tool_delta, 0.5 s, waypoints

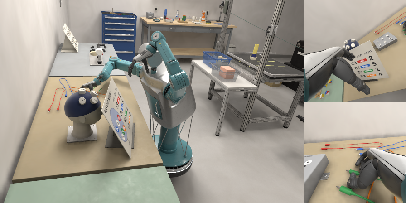R -439 785 1571, -9 72 -69, -99 0 13, 16, tips 17 25 107, 17 69 108, 6 44 74. L -40 466 1302, 0 100 0, 87 0 49, 96, tips 15 12 123, 21 -106 124, 4 -106 125. Base. Camera 793, 4 45 89, 100 -8 0

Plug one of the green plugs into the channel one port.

R491501509500500500501t500500500i500500500m500500500 L500500500 B500500500
